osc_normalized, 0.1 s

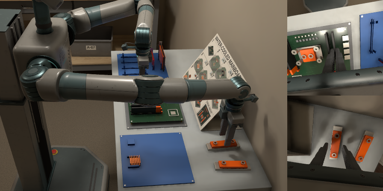R 811 -267 902, 0 0 -100, 15 -99 0, 50. L 462 99 913, 1 0 -100, -11 99 0, 6. Base. Camera 444 -1229 1863, 2 79 -61, 100 0 4

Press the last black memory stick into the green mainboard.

[0.000, 0.000, 0.000, 0.000, 0.000, 0.000, 0.22, 0.000, 0.000, 0.000, 0.000, 0.000, 0.000, 1.00, 0.000, 0.000, 0.000]
